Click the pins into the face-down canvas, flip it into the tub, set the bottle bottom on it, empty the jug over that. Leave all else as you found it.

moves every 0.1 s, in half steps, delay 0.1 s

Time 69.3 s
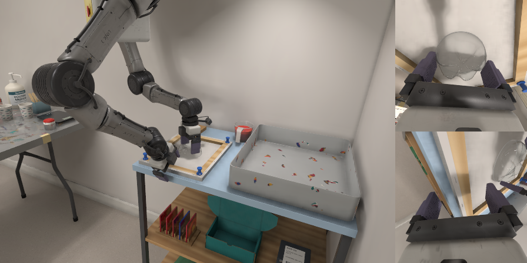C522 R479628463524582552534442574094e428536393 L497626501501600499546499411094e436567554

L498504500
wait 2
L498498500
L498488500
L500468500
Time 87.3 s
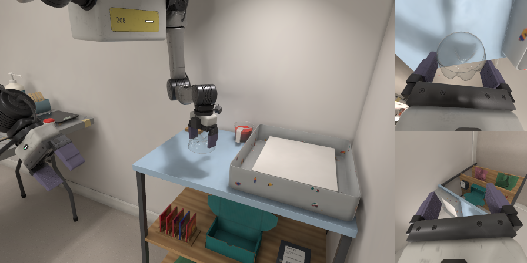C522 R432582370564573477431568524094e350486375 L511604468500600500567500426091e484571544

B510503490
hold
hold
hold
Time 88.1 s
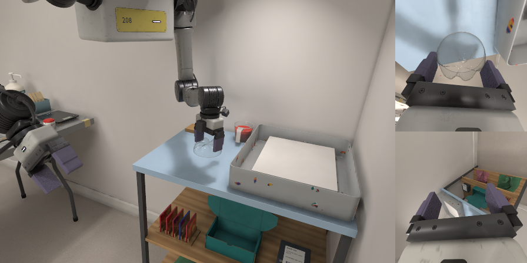C522 R432582368563573474432568527094e350486376 L514604463500600500564500423091e491571540

L509472502500498500500
L538468506500494500500
L572474510500490500500
L595480513500488500500
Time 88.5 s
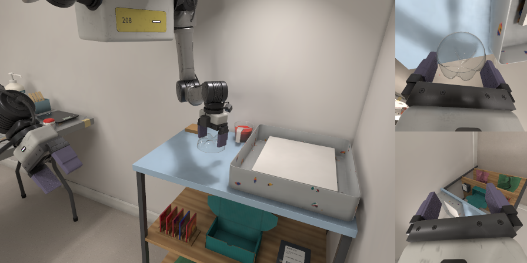C522 R432582368563573474432568527094e350486376 L520599464500600500566500425091e493571539

L604486515500486500500
L606492515500484500500
L606494515500484500500e548490487
L604496515500486500500
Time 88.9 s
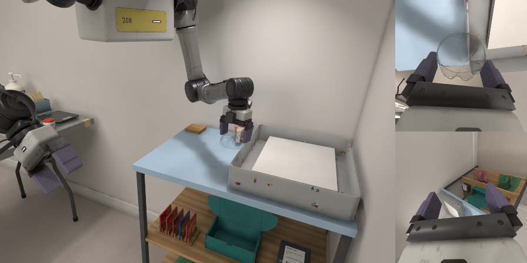C522 R432582368563573474432568527094e350486376 L542596467500600500574500433091e504569538

L604498515500486498500
L608500514500486498500
L608504514500484500500
L604506515500484500500
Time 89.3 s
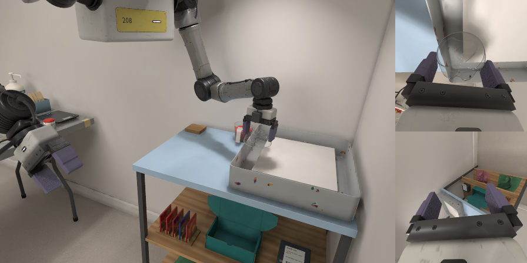C522 R432582368563573474432568527094e350486376 L564596470500600500581500441091e515566535

L604508515500486498500
L604512515500486498500
L604516515500484500500
L602524514500484500500
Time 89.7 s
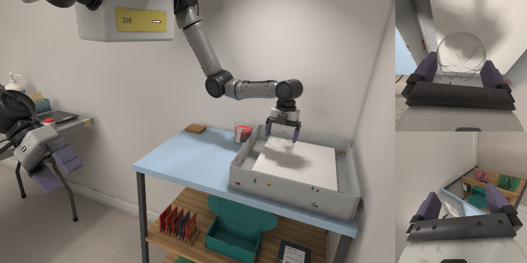C522 R432582368563573474432568527094e350486376 L589599474499600500587501452091e531559530

L593530514500486498500
L563530508500492498500
L532526505502496500500
L511518502502498500500
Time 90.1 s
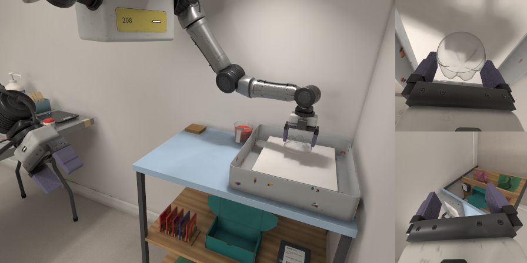C522 R432582368563573474432568527094e350486376 L603604476499600500591500458091e538553526

L504508499
hold
hold
hold
hold
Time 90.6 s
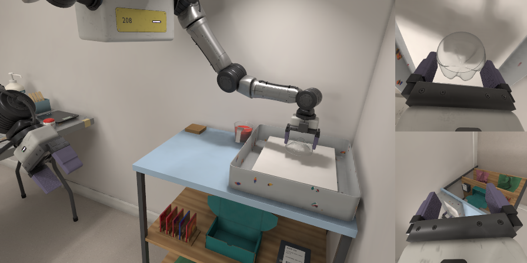C522 R432582368563573474432568527094e350486376 L604606476500600500591500458091e539552525

hold
L498500500
hold
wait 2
L502512500
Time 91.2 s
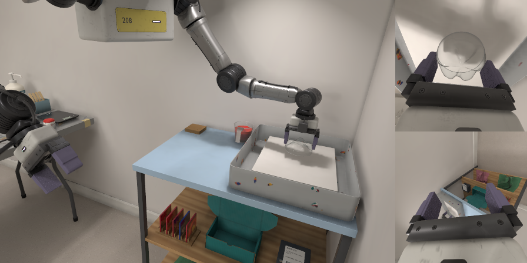C522 R432582368563573474432568527094e350486376 L604606476500600500591500458091e539552525

L502526502
L502534500
L500532500
L500524500
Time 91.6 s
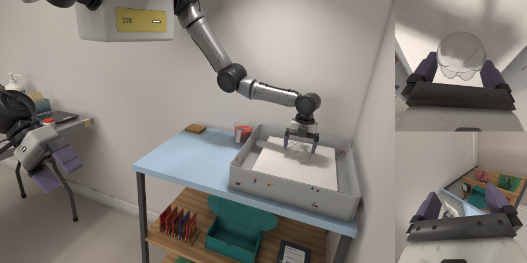C522 R432582368563573474432568527094e350486376 L604612476500600500591501458091e539552524

L500516502500500500503
hold
hold
L500496500
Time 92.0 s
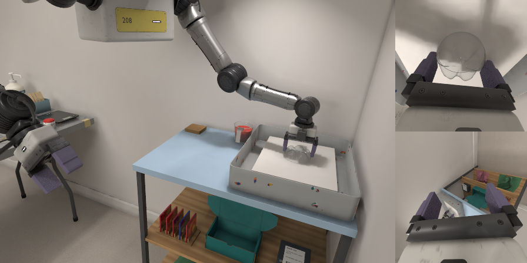C522 R432582368563573474432568527094e350486376 L604614476500600500591501458091e540552523

L500494500
L500488500
L500480500e494504501
L500472500
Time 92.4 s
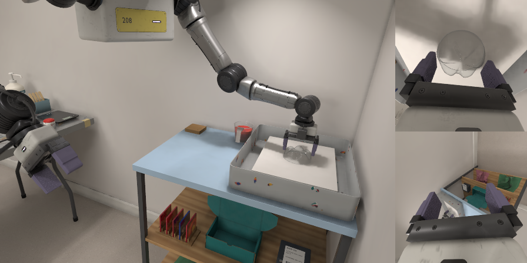C522 R432582368563573474432568527094e350486376 L604612476500600500591500458094e540552523

L500468500
L500470502
L500474500
L500484498
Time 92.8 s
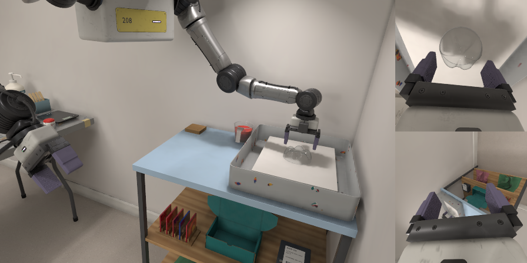C522 R432582368563573474432568527094e350486376 L604606476500600500591500458094e539553524

hold
L500498500
hold
hold
hold
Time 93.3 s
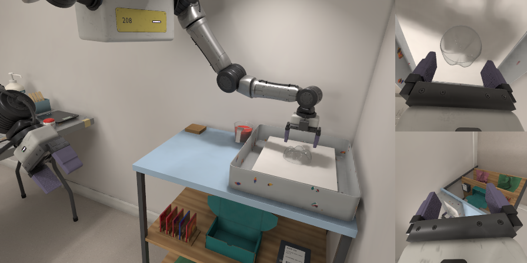C522 R432582368563573474432568527094e350486376 L604604476500600500591500458094e539553525

L483488508480496501500
L463474519457494502500
L437466537443492501500
L420460545434490497489e380562593
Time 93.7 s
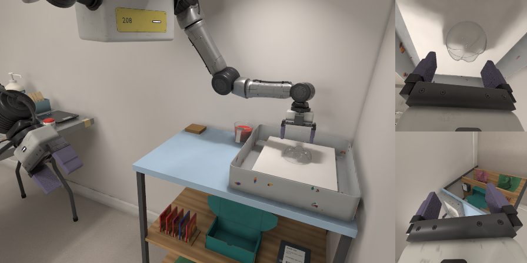C522 R432582368563573474432568527094e350486376 L599601478499598481592493462094e534557531

L404464555438490488500e355556591
L398472564448492479473e341542587
L394482567463494472500e336524582
L395490569476496467465e333506579
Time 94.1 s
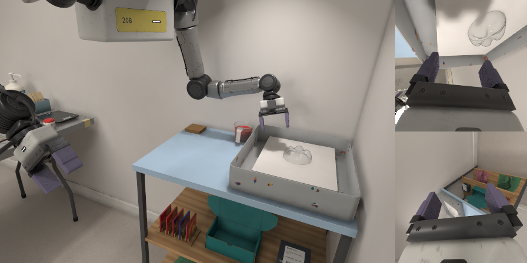C522 R432582368563573474432568527094e350486376 L579594490512582444592469475080e506568550

L397502571488502458500e334486575
L400512574501506449467e334468573
L404524575515512439500e344452572
L413532575528516432477e362440568
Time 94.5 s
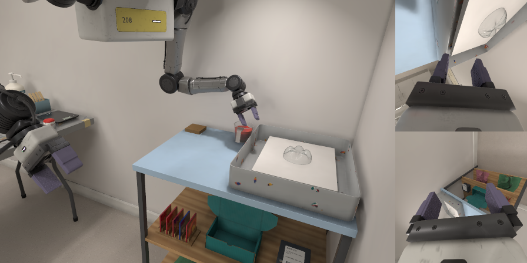C522 R432582368563573474432568527094e350486376 L558595505536571439576440475044e472566566

L429536567539522429500e391438562
L446538560546526430500e423444548
L462538550550530433500e449458536
L473538543553530437500
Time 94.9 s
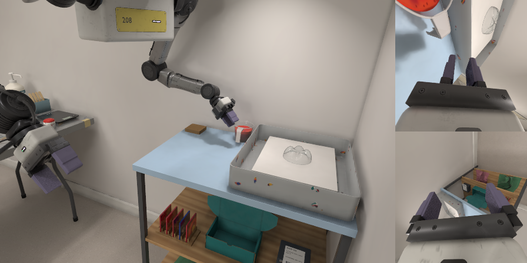C522 R432582368563573474432568527094e350486376 L544603519560562450533424444025e448554579

L483538535556532438500
L489538531558532440500
L496536526559532443500
L499536523560530447500
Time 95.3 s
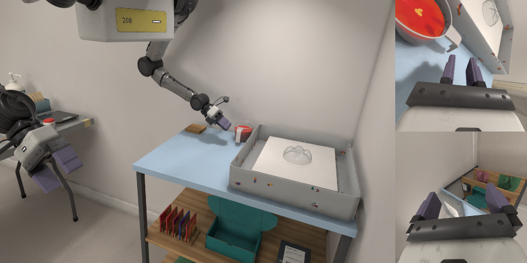C522 R432582368563573474432568527094e350486376 L540611527575550458485450415025e443550582

L502528518549526456500
L501520512534518470500
L502510508519510483500
L502504502508504492500
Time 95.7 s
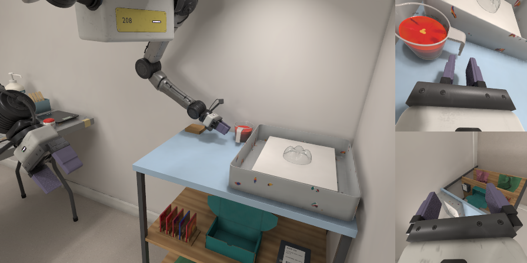C522 R432582368563573474432568527094e350486376 L540616530581541459461487409025e441551577

L502502500
hold
hold
hold
L509504496
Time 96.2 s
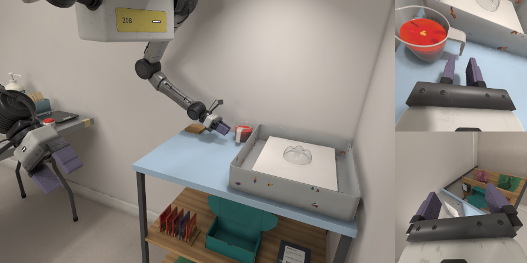C522 R432582368563573474432568527094e350486376 L541617530582540459460490409025e441552575

L520510489500498500500
L533514482500496500500
L536518479
L537518481
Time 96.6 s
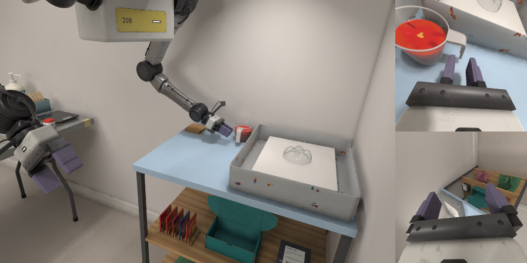C522 R432582368563573474432568527094e350486376 L545618528582540460461489409025e444555573

L536516486500498500487
L528514489
L519510492
L509504496
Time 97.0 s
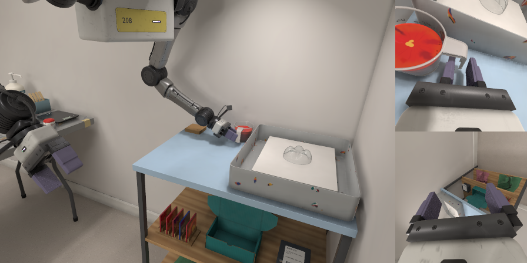C522 R432582368563573474432568527094e350486376 L552622524583540461462489408025e450559569

hold
hold
L500500500500500500488
hold
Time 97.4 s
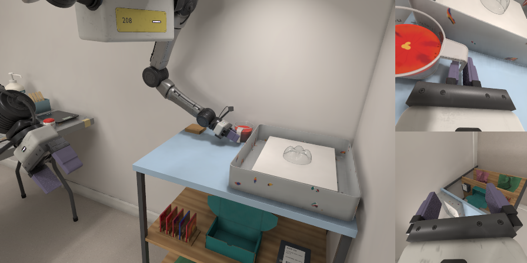C522 R432582368563573474432568527094e350486376 L553623524583540461462489408012e451560568

hold
hold
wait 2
L498492500
L498480500
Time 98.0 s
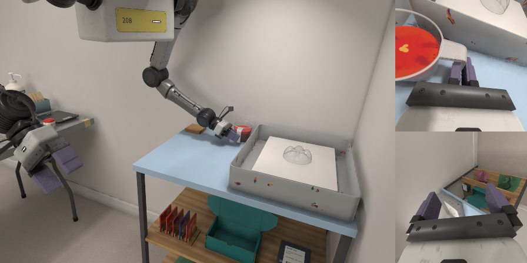C522 R432582368563573474432568527094e350486376 L553622524583540461462490408007e451560568

L500460502
L502444502
L502434500
L500430500
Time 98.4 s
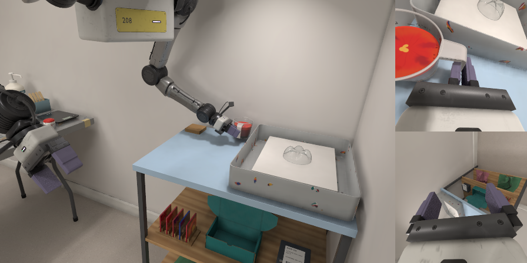C522 R432582368563573474432568527094e350486376 L553615524583541461463488408007e449558572

L500430500
L502432498
L507438486
L516446472503500497500
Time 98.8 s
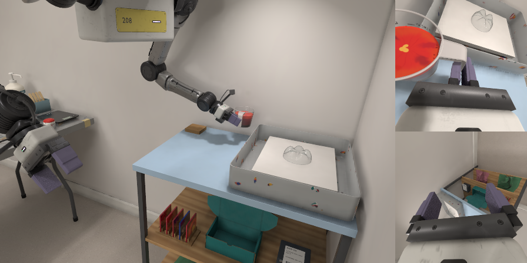C522 R432582368563573474432568527094e350486376 L553601524583541461463488408007e447554578

L527460449503498497500
L535472430
L539484419500496500500
L541488419502496500500e543540435
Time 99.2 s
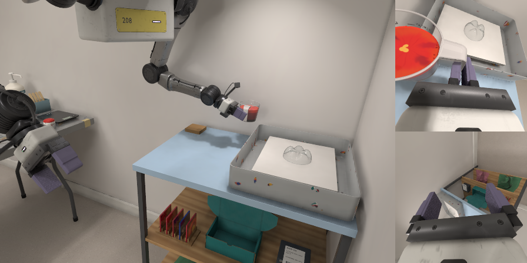C522 R432582368563573474432568527094e350486376 L558592514583541462463489408007e451558573

L541490419502496498500e547536438
L539492421e544532433
L539494419502496500500e538528422
L539494417502496500500e536522414
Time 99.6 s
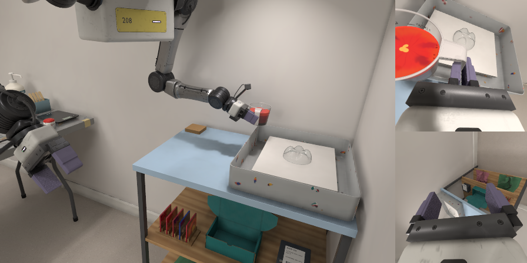C522 R432582368563573474432568527094e350486376 L567591495584540465466489407007e462567555

L541496419502496500500e535518410
L539498419e538514415
L539498417500496500500e548510430
L539498419496496501500
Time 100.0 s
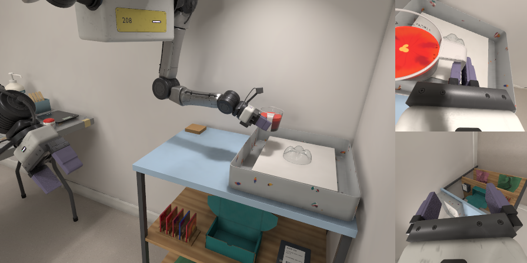C522 R432582368563573474432568527094e350486376 L576590477585541467469489406007e471570538

L539498421492496502500
L539500419488496503500
L539500417488496503500e543492427
L539502419488496503500e549490436
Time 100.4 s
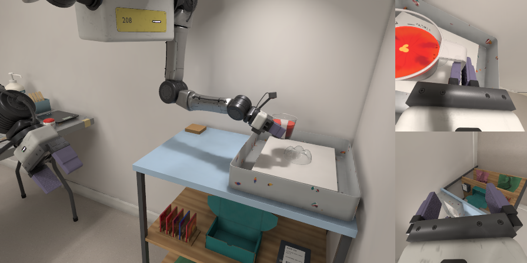C522 R432582368563573474432568527094e350486376 L583590462585540467472482406007e478570526

L539504419488496503500e554488440
L538506422488498503500e555486444
L530504436490498502500e547486456
L520504454494498501500e539488473
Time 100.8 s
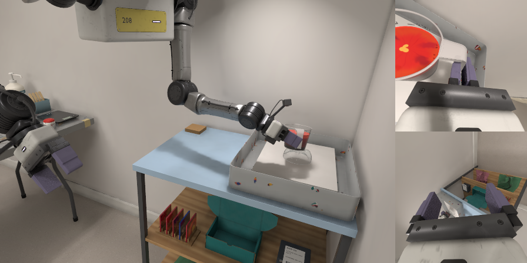C522 R432582368563573474432568527094e350486376 L592592443585539465475471408007e492567510

L509504477e522494489
L503500493
hold
hold
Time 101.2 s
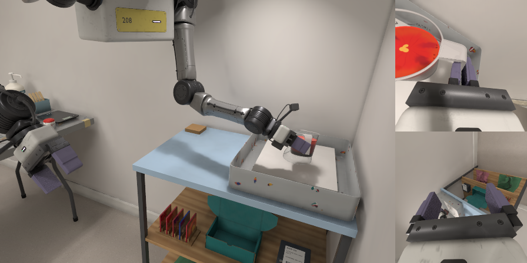C522 R432582368563573474432568527094e350486376 L594592438585539465476469408007e494566509

hold
hold
L502498502
L504498501
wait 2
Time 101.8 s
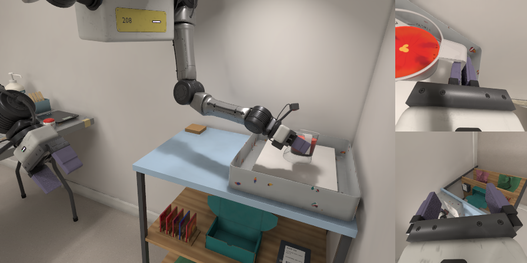C522 R432582368563573474432568527094e350486376 L595592439585539465476469408007e495566509

hold
L500492502490500502500
L501484504481500504500
L501482506477500505500
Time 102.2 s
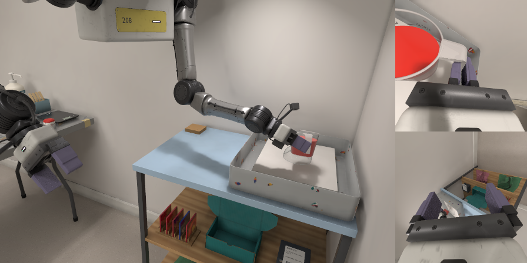C522 R432582368563573474432568527094e350486376 L595591439585538463476464410007e495566510

L501484504479500505500
L501484504481500504500
L501484504482500504500
L501484506484500504500
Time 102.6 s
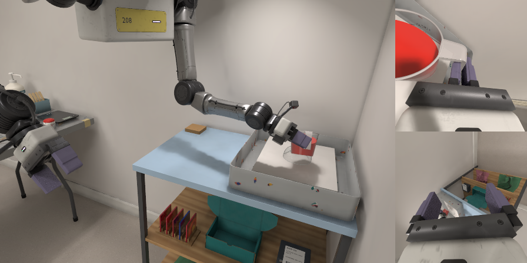C522 R432582368563573474432568527094e350486376 L595588440583535457479448417007e495567513

L501484504484500504500
L503486503484500504500
L503486505484500502500
L502488508486500501500
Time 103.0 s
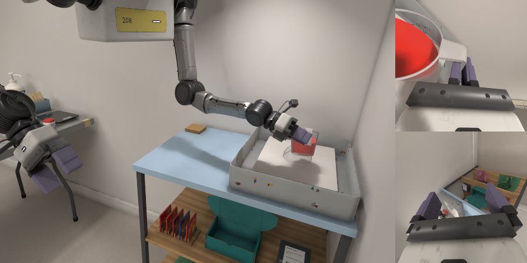C522 R432582368563573474432568527094e350486376 L595585440582532452480437425007e496568516

L502488508486500503500
L501486506486500503500
L504486507484500504500
L502488508484500504500
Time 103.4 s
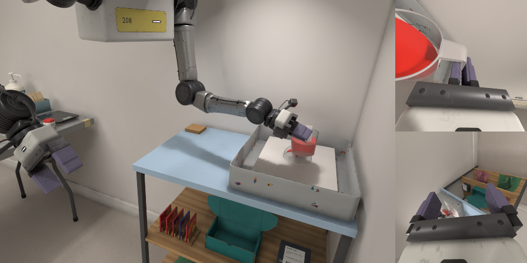C522 R432582368563573474432568527094e350486376 L595583442581528449482429432007e496568518

L504486509484500504500
L504486509486500503500
L502486510486500503500
L503488512484500504500
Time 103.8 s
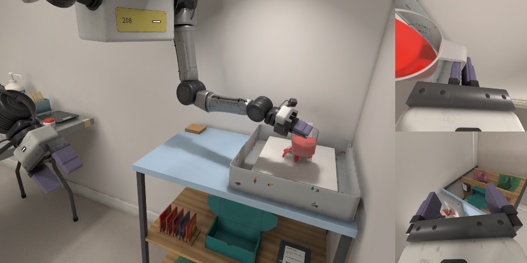C522 R432582368563573474432568527094e350486376 L596580444580524445485420443007e497569522

L503488512484500504500
L505486511484500504500
L505486511484500504500
L503488514484500504500
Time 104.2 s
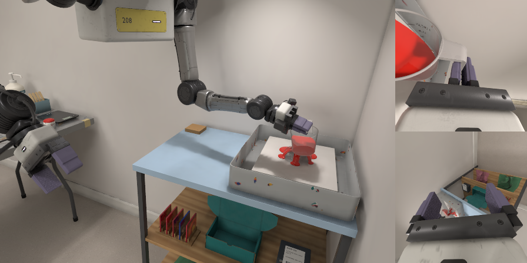C522 R432582368563573474432568527094e350486376 L597578446579520443487413451007e497569525

L503488514486500503500
L503490514486500503500
L505490513484500504500
L506490515482500504500
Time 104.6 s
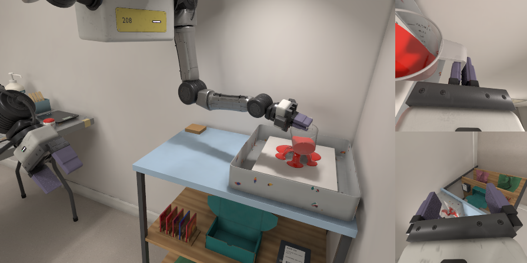C522 R432582368563573474432568527094e350486376 L597575449579516441490408462007e498570528

L504488518482500504500
L504488518484500504500
L504486518484500504500
L506486517482500504500
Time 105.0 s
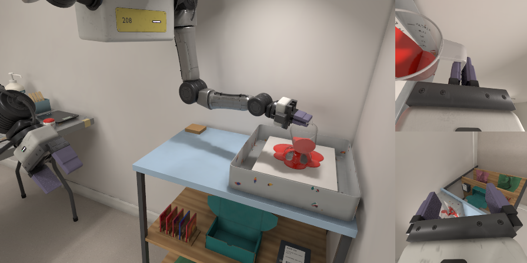C522 R432582368563573474432568527094e350486376 L598573453578511439493404473007e499570532

L506488519482500504500
L505488521482500504500
L505488521481500504500
L507488521481500504500
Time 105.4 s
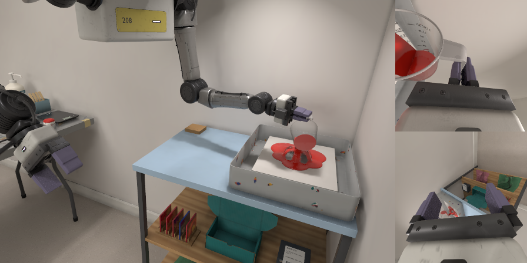C522 R432582368563573474432568527094e350486376 L599570457578505438496401486007e500570536

L507490523481500504500
L506490525481500506500
L506492527479500507500
L508492527477500505500
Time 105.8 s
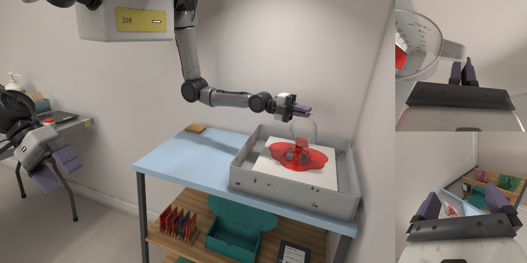C522 R432582368563573474432568527094e350486376 L601568462578500437500400501006e500570540

L508492527477500505500
L507492529477500505500
L507492531477500507500
L508494533475500508500
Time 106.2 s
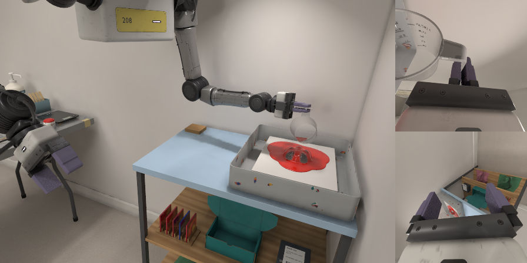C522 R432582368563573474432568527094e350486376 L602566469578492438506402521006e501569547

L510494535475500506500
L510496535473500506500
L510498537473500506500
L510500537473500506500
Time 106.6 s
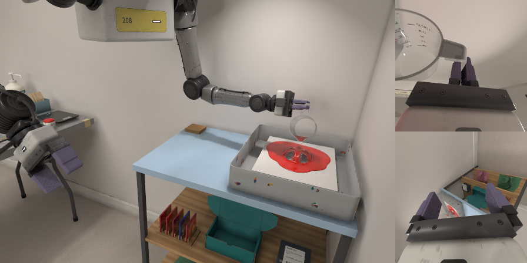C522 R432582368563573474432568527094e350486376 L604565475579484440510408537006e502569551

L508502535475500506500e508494525
L507500529479500507500e507494521
L504500519485500506500e503496514
L504500509e501500506
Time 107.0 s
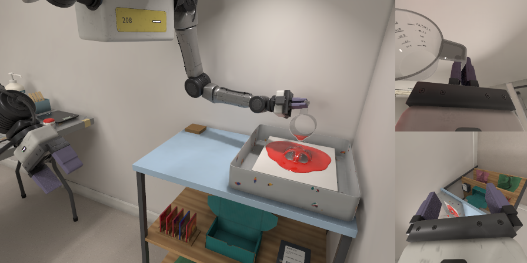C522 R432582368563573474432568527094e350486376 L606565482580478443514416552006e504568556

L501502504498498500500e500500502
L500500500
hold
hold
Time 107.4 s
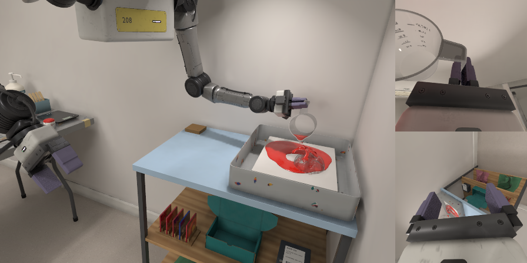C522 R432582368563573474432568527094e350486376 L606566483580478445514417554006e504567557

hold
hold
hold
hold
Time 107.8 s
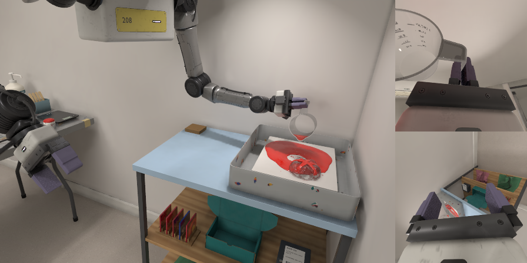C522 R432582368563573474432568527094e350486376 L606566483580478445514417554006e504567556

hold
hold
hold
hold
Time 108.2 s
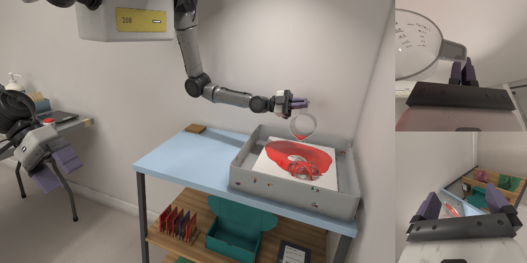C522 R432582368563573474432568527094e350486376 L606566483580478445514417554006e504567556

hold
hold
hold
hold
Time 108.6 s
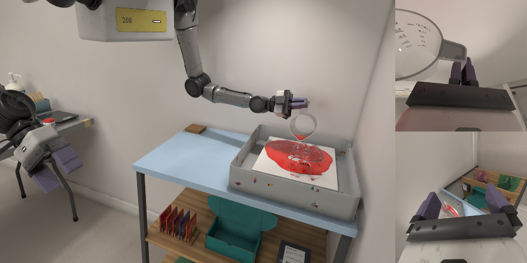C522 R432582368563573474432568527094e350486376 L606566483580478445514417554006e504567556

hold
hold
hold
hold
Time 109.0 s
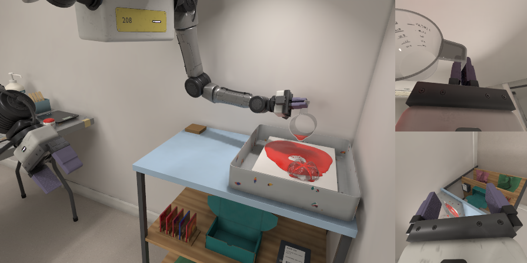C522 R432582368563573474432568527094e350486376 L606566483580478445514417554006e504567556

hold
hold
hold
hold
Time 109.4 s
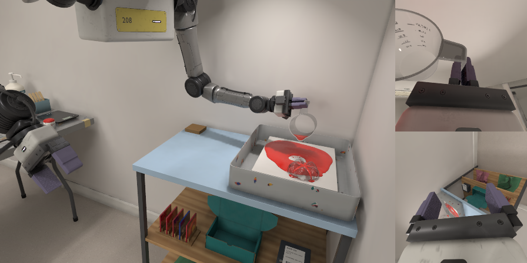C522 R432582368563573474432568527094e350486376 L606566483580478445514417554006e504567556

hold
hold
hold
hold
